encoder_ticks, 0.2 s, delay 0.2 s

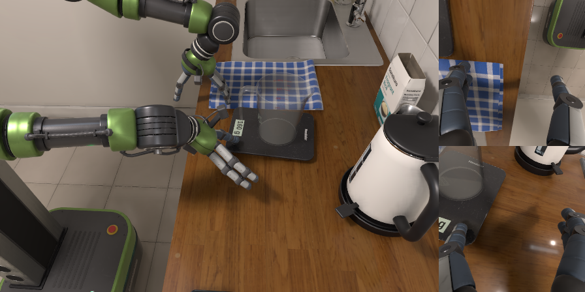R joints -15 21 61 40 -48 49, 722 -25 60, 76 1 -65, 23 -94 25, 126, tips 0 -84 140, 12 83 141, -12 83 141. L joints 0 39 36 0 -116 0, 601 221 34, 0 0 -100, -100 0 0, 126, tips 0 75 145, 12 -74 147, -12 -74 147. Torso joints 816. Camera 731 -492 627, -8 66 -74, 100 8 -5
1881,2282,2746,2504,1499,2607,126,0,-84,140,12,83,141,-12,83,141,2048,2493,2463,2048,733,2048,126,0,75,145,12,-74,147,-12,-74,147,816

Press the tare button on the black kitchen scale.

1874,2147,3055,2416,1361,2741,126,0,-84,140,12,84,140,-12,83,141,2048,2492,2467,2048,731,2048,126,0,75,145,12,-74,147,-12,-74,147,816
